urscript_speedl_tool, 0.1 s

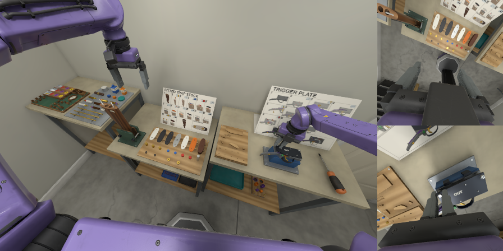R 467 563 348, 0 100 0, 82 0 -57, 14. L -215 273 440, 0 100 0, 100 0 -9, 94. Base. Camera 1529, 0 77 64, 100 0 0

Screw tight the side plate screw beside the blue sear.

speedl(in_tool([0.000, 0.000, 0.000, -0.01, 0.00, -2.17]), a=5) # right
rq_move(217) # right
speedl(in_tool([0.000, 0.000, 0.000, 0.00, 0.00, 0.00]), a=5) # left
rq_move(0) # left
set_base([0.000, 0.000, 0.00])
